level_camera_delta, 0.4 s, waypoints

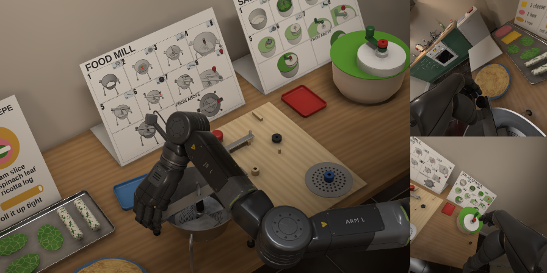R 459 908 1306, 0 100 0, -41 0 91, 96, tips 15 -12 123, 21 106 124, 4 106 125, -13 107 122, -28 104 102. L -180 1164 963, 0 100 1, 72 -1 69, 32, tips 15 -23 125, 21 -70 125, 4 -70 125, -13 -71 122, -28 -73 110. Base. Camera 1350, -4 70 72, 100 6 0

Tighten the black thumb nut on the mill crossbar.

R499500501 L500501501499418499493t500494500i500504500m500505500r500506500l500504500 B500500500
